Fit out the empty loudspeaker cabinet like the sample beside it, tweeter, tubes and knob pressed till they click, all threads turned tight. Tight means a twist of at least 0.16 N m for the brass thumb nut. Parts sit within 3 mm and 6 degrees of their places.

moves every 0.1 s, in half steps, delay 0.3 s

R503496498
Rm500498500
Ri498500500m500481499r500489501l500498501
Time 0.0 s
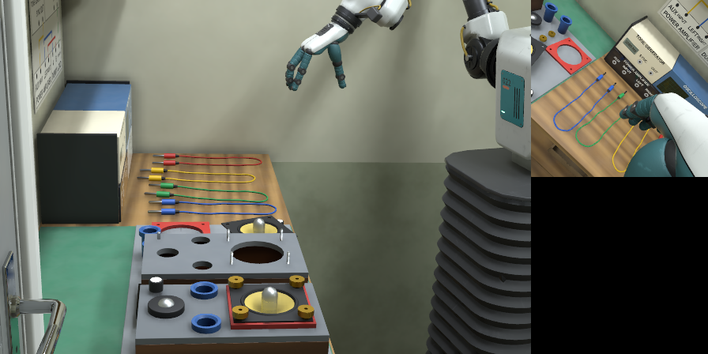C519 R532604705500600500405500470096t515488623i521606624m504606625r487607622l472604602e611518760

Ri496500500m500456485r500458494l502476507
Ri495500500m502444462r502436467l506446496
Rm502457456r503448447l507438468
Ri498500500m502481467r502476454l504461454
Rr501496475l502487462
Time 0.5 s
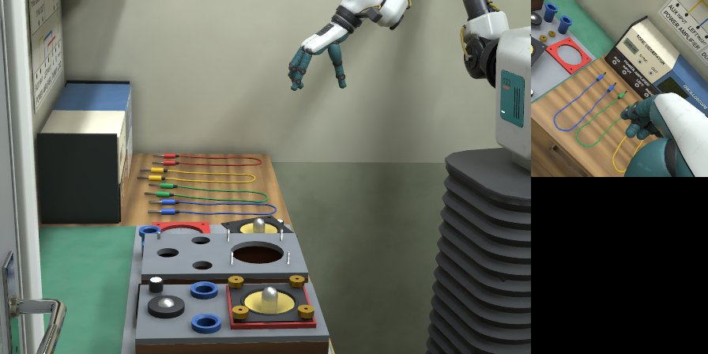C519 R532603705500600500405500470081t515488623i518606624m504563611r488565615l474579609e611518760

Rm500499494r500500493l500501484
Rm500500496l501500495
R502494499r500500498
R503484498l500500498e501494507
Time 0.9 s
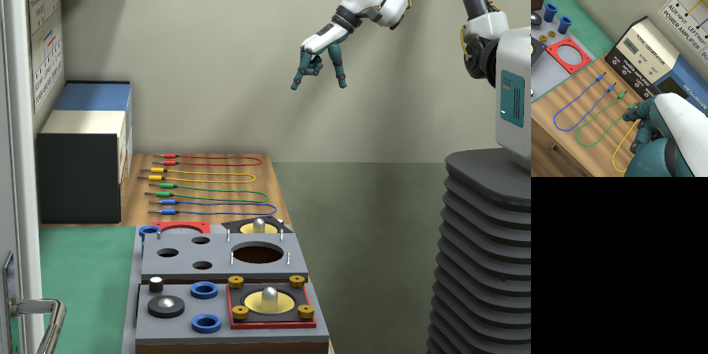C519 R532603705500600500405500470072t515488623i516605624m506544578r490540568l478539562e611518760

R503472498e501480507
R503460498l500500499e501466504
R504454499501500502500e501458502
R503446498e506452498
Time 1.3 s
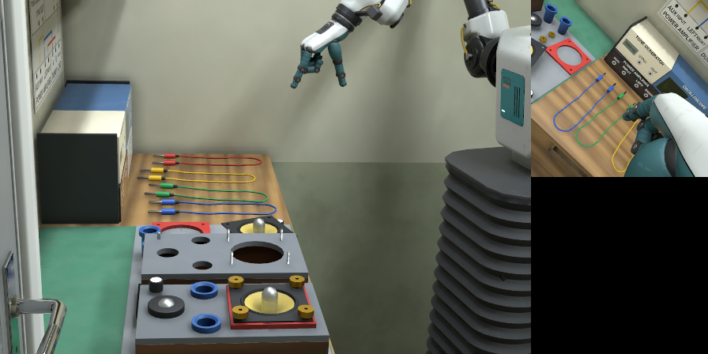C519 R532601705500600500405500470072t515488623i516605624m506544575r490540566l478539560e612515759

R502442499498500501500e507452499
R503444500e508458507
R504446499e507460512
R507444499500500503500e509460511
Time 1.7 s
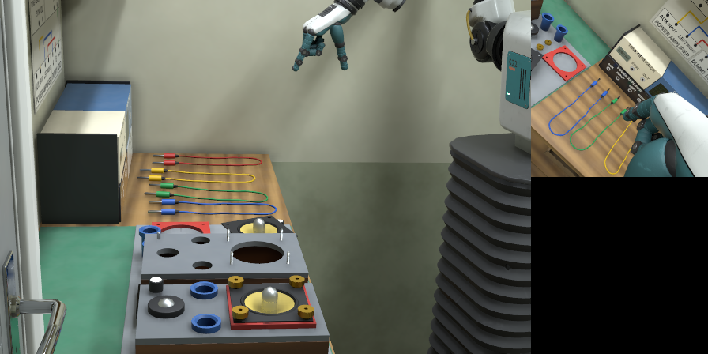C519 R533591705499600500405499470072t515488623i516605624m506544575r490540566l478539560e613507758

R507442499500500503500e513460513
R509440498500500503500e513460513
R508440497500500503500e513458513
R507436499500500503500e514458515
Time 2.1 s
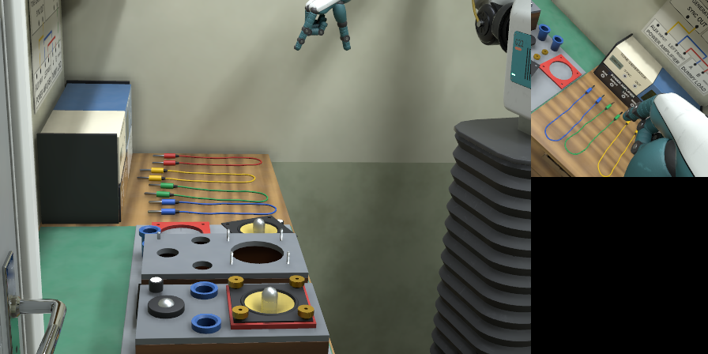C519 R533580705498600499405498470072t515488623i516605624m506544575r490540566l478539560e615496758

R506438501500500503500e513458513
R504440499500500503500e510458513
R505446496e506460511
R505446496501500502500e506458511
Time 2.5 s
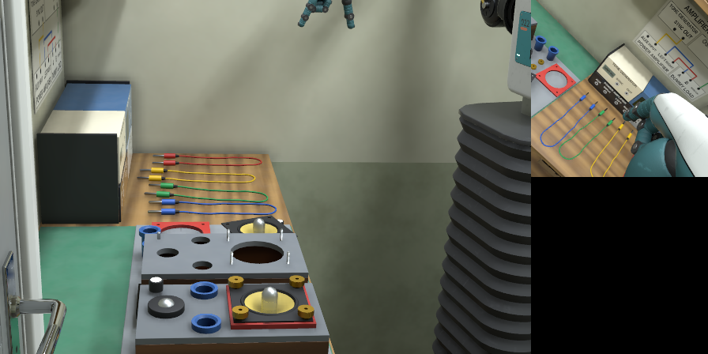C519 R535567706495600498405495470072t515488623i516605624m506544575r490540566l478539560e618486759

R503442498501500502500e509458511
R503444498e507460512
R503446498500500500500e504460512
R503450498e500460510
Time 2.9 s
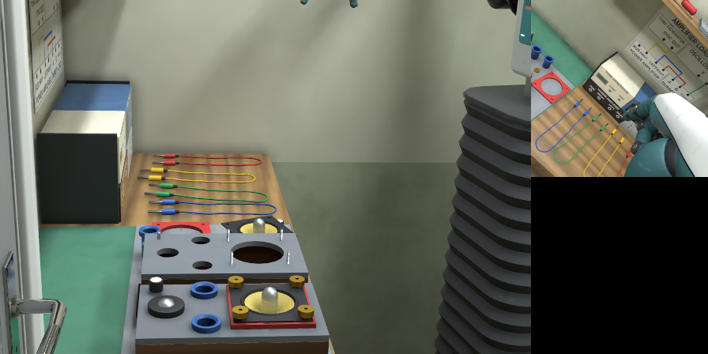C519 R536554706494600498405493470072t515488623i516605624m506544575r490540566l478539560e621473759

R502458496500500500500e494466515
R500470497e492478519
R500482497e494490515
hold
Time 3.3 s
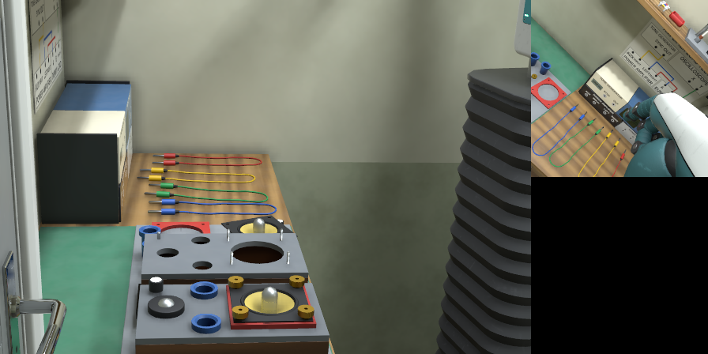C519 R536544706493600497405493470072t515488623i516605624m506544575r490540566l478539560e621463760

hold
hold
hold
hold
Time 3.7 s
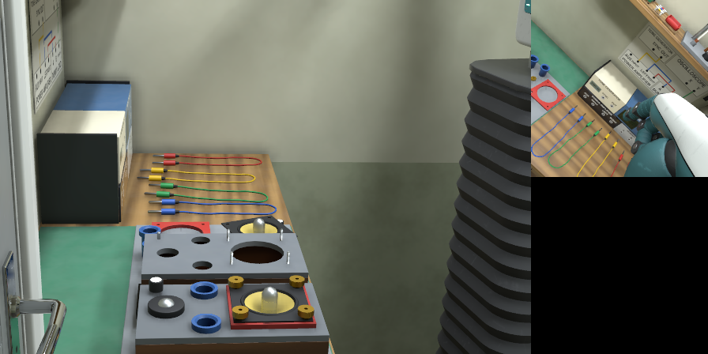C519 R536542706493600497405493470072t515488623i516605624m506544575r490540566l478539560e620462761

B500500501
B501499506
B503498515
B506498525
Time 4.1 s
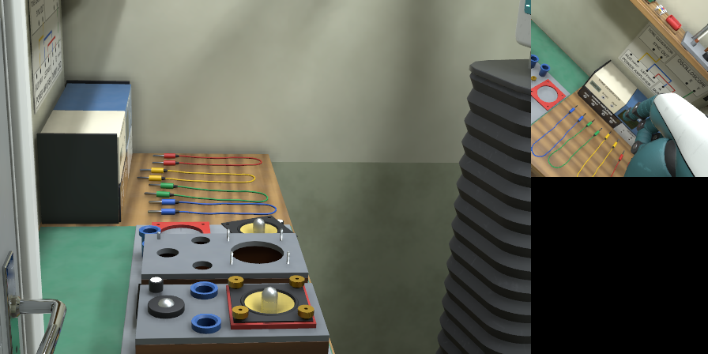C519 R536542706493600497405493470072t515488623i516605624m506544575r490540566l478539560e621461761

B508497534
B509496543
B510495551
B512495558
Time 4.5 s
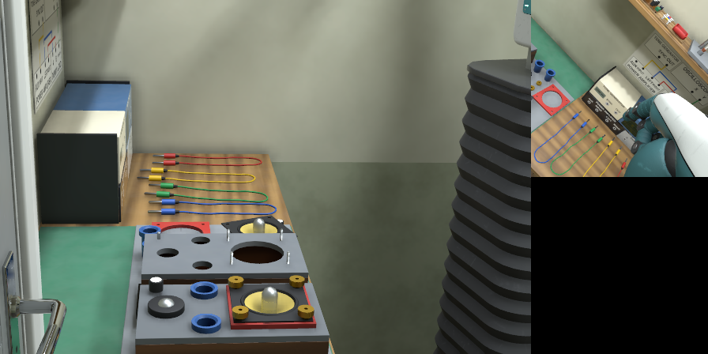C519 R533542698493600497407492463072t515488623i516605624m506544575r490540566l478539560e612462759

B514494564
B516494570
B516493574
B516493577
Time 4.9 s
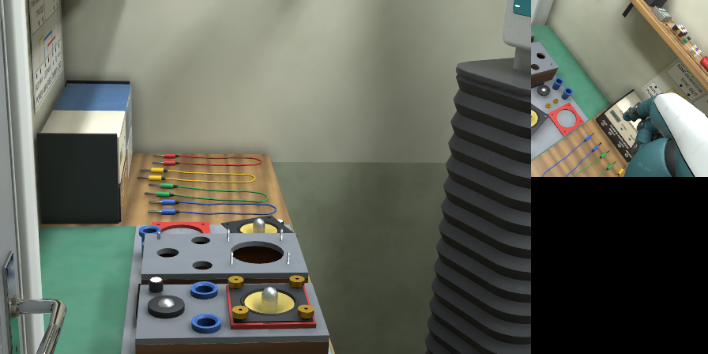C519 R525542677494600496415493448072t515488623i516605624m506544575r490540566l478539560e594461750

B517493581
B518493581
B518493582
B517493580
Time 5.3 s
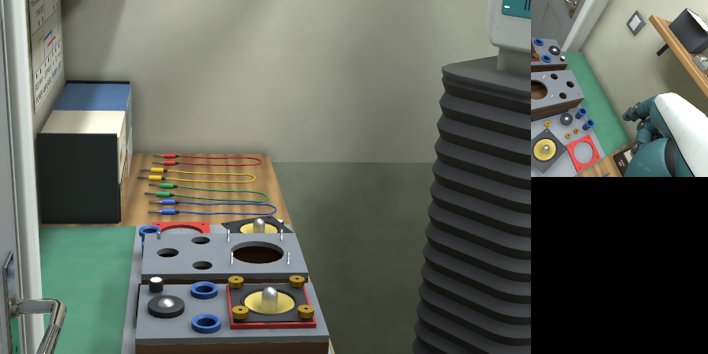C519 R521542651495600495427493432072t515488623i516605624m506544575r490540566l478539560e577461739

B517493577
B516493573
B515494568
B513495563
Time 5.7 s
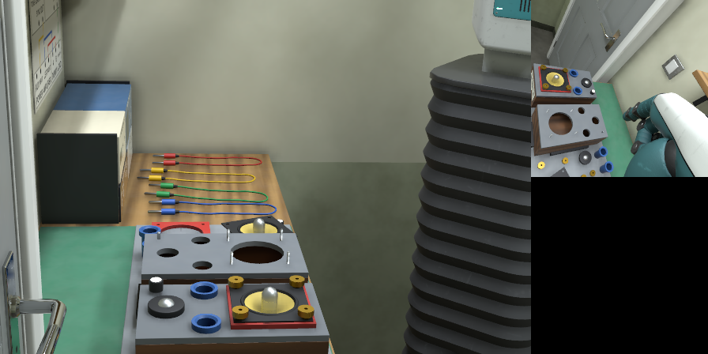C519 R524542615497600494448493415072t515488623i516605624m506544575r490540566l478539560e552461712

B512495557
B510495549
B509496542
B507497532
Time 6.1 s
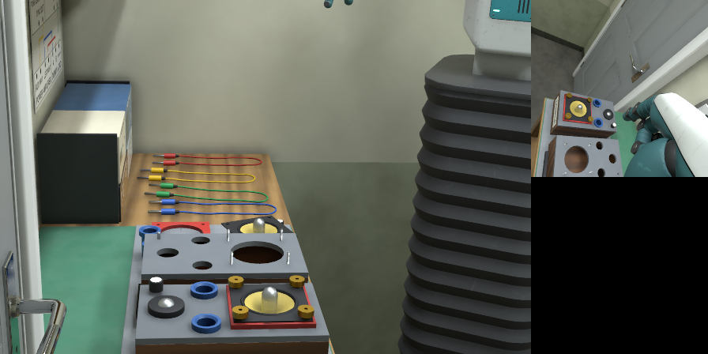C519 R531542593498600493464493407072t515488623i516605624m506544575r490540566l478539560e543461696

B505498523
B503499514
hold
hold
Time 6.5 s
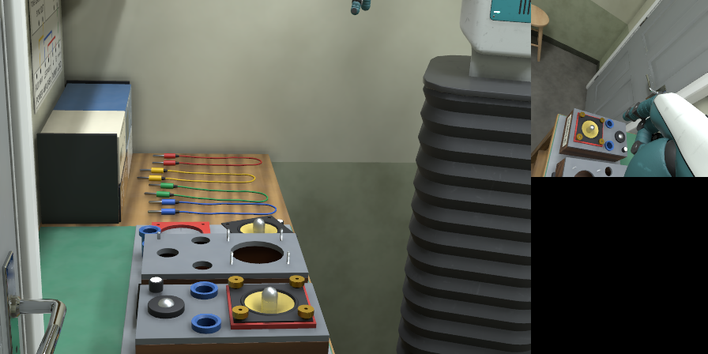C519 R538542580499600493475493403072t515488623i516605624m506544575r490540566l478539560e538461682

hold
hold
hold
hold
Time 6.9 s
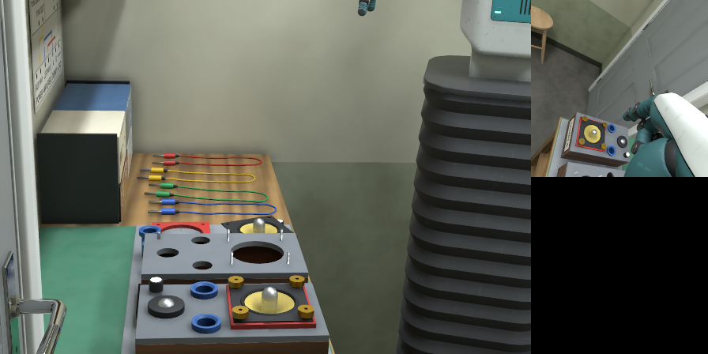C519 R540542578499600493476493403072t515488623i516605624m506544575r490540566l478539560e537461679

hold
hold
hold
hold
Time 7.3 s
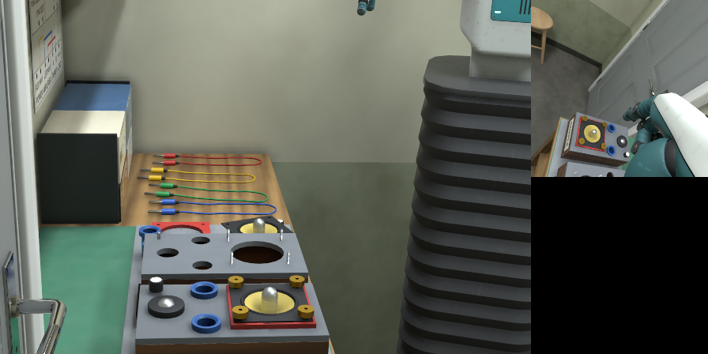C519 R540542578499600493476493403072t515488623i516605624m506544575r490540566l478539560e536461679

R502498499
R499498498
R498496497499502498500
R495496496497502500500
R491496495497504500500
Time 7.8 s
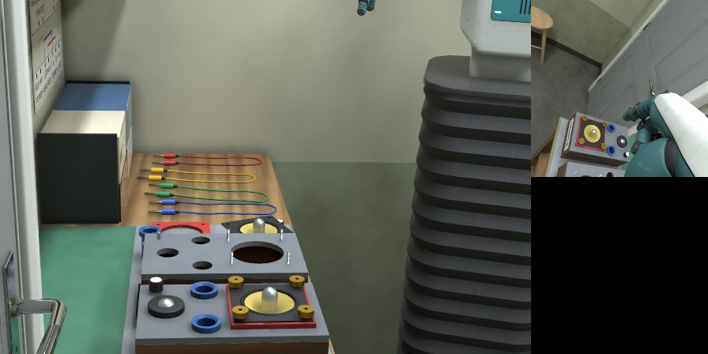C519 R539542578499600493476493403072t515488623i516605624m506544575r490540566l478539560e536461679

R486496495496504498500
R485498494496504498500
R481498492496506498500
R478498492495506496500
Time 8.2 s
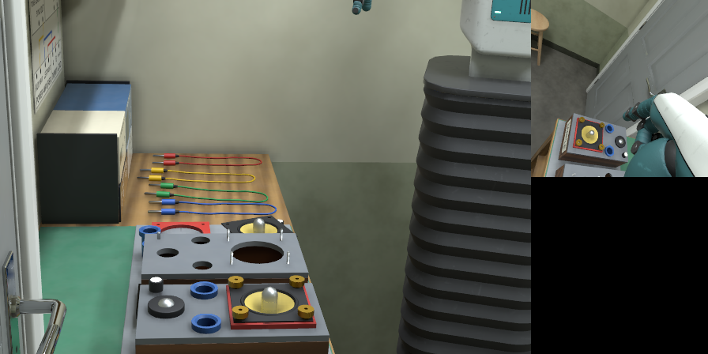C519 R537542577500600491474491404072t515488623i516605624m506544575r490540566l478539560e532465680

R474498492493508498500
R471500492493510498500
R467502493492510496500
R465504494492512496500
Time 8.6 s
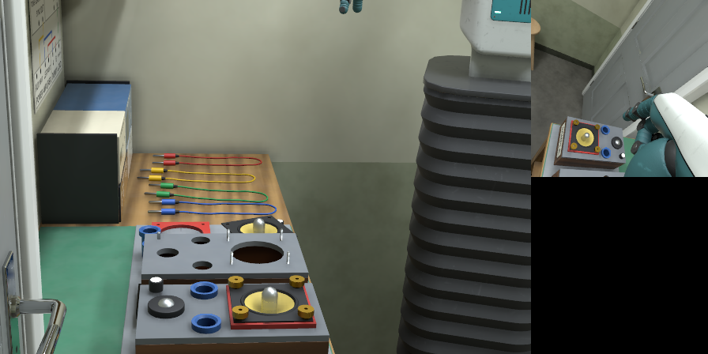C519 R533542576502599487470488405072t515488623i516605624m506544575r490540566l478539560e527469681

R461506492492514496500
R458510492491514495500
R455514494491516495500
R452518497492518493500
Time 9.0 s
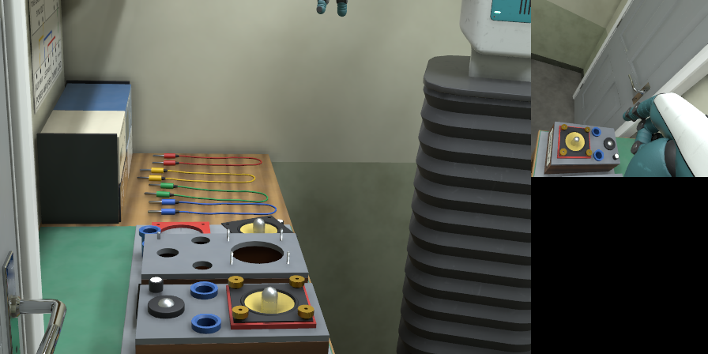C519 R525543574503598481462484409072t515488623i516605624m506544575r490540566l478539560e517479684

R450522498492520493500
R452526500492522493500
R448532502491524492500
R450538504493526491500
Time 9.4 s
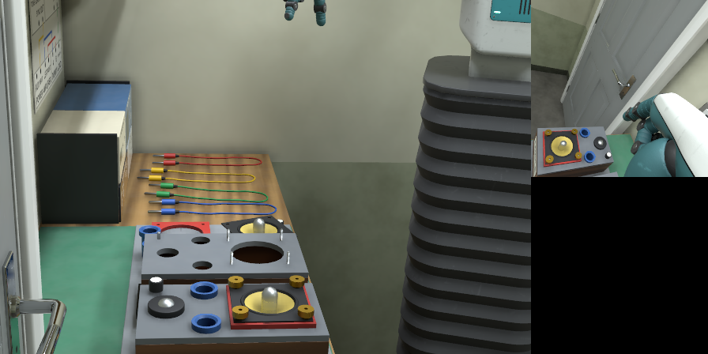C519 R513547573506596474448481417072t515488623i516605624m506544575r490540566l478539560e506499686

R448544505494528489500
R451548508495528491500
R453556511494530489500
R458562515496530488500
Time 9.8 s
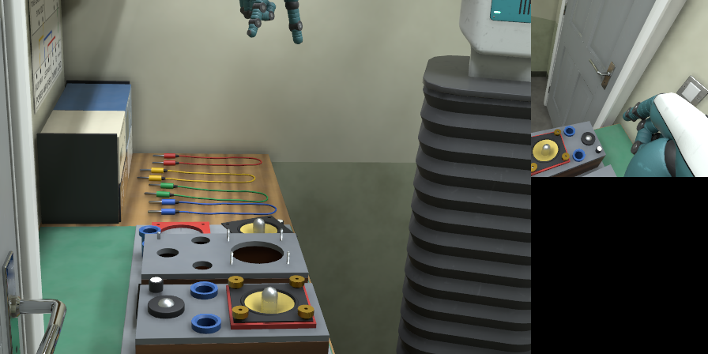C519 R503555574507595468434481427072t515488623i516605624m506544575r490540566l478539560e501514687

R462566517499530488500
R466574519500532487500e514594499
R473578521502532486500e520590500
R480580523502534486500
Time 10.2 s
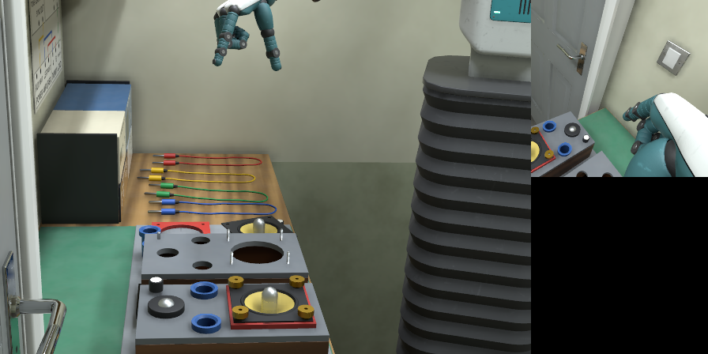C519 R491569577508593463417486446072t515488623i516605624m506544575r490540566l478539560e500544688

R486580524502534486500
R489580521500534487500
R492576522499534488500
R495572519495536491500
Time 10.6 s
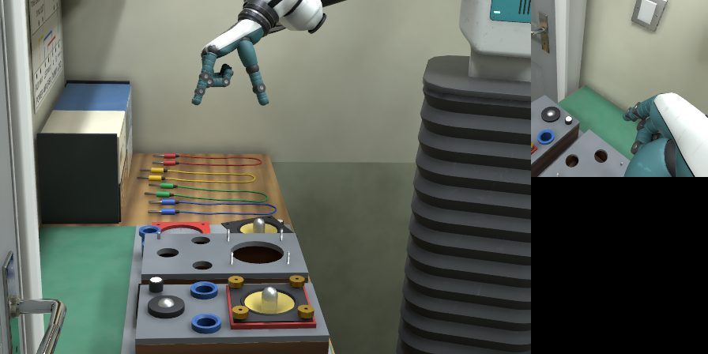C519 R486584581509592462406495465072t515488623i516605624m506544575r490540566l478539560e504559687

R496566518495536494500
R499560516492538496500
R501552514490538500500
R504546515488536501500
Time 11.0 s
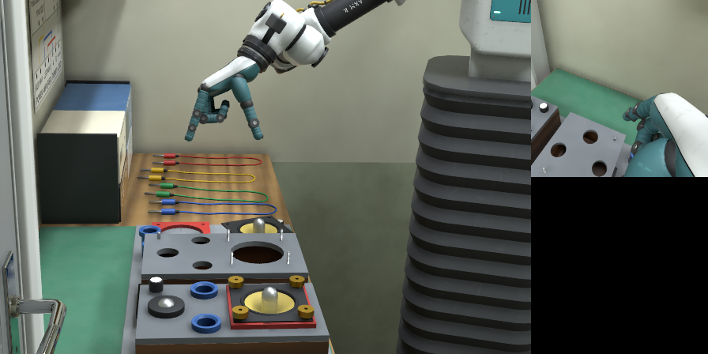C519 R484603586506590457400503494072t515488623i516605624m506544575r490540566l478539560e517583685

R505542514490534503500
R507536512488534504500
R510532510489532506500
R513526510491528507500
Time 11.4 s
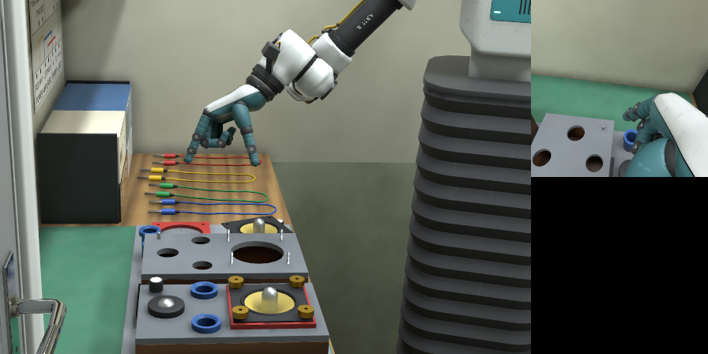C519 R483612589495587451402504517072t515488623i516605624m506544575r490540566l478539560e527593683

R515524509491526507500
R517520509492522506500
R519516508494520505500
R519514508494518505500
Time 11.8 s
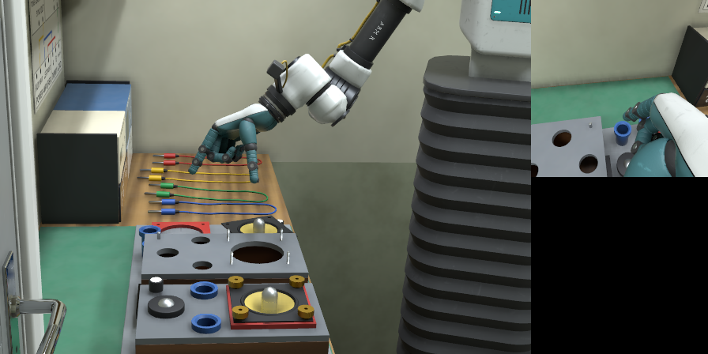C519 R485619591480582447408502538072t515488623i516605624m506544575r490540566l478539560e539603680

R516512505494516505500
R516510505496514505500
R515506503496510505500
R514504502498508504500
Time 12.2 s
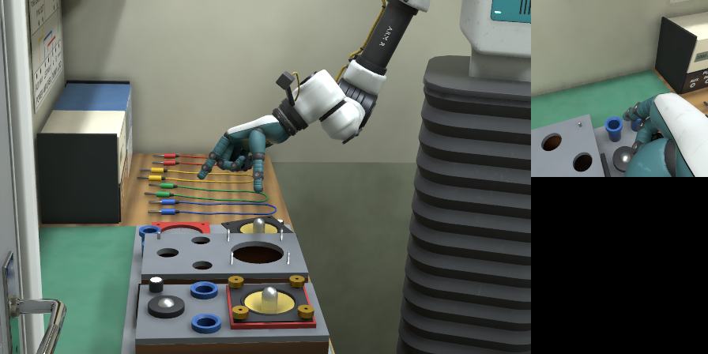C519 R488623593468578447415501552072t515488623i516605624m506544575r490540566l478539560e551608678

R511504501497506502500
R508500501498504501500
R506500501
hold
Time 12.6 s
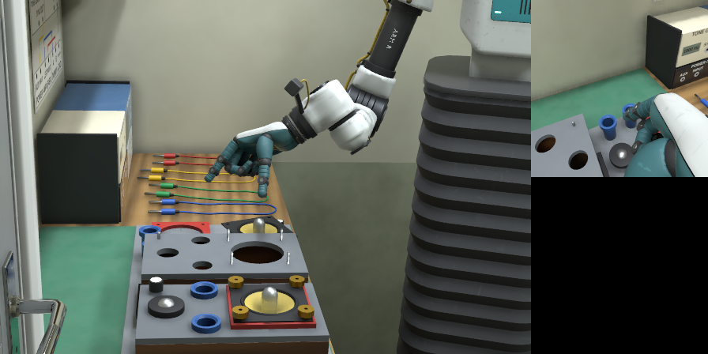C519 R490625594463576447418500557072t515488623i516605624m506544575r490540566l478539560e555610677

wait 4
R503494500
hold
hold
R502496499
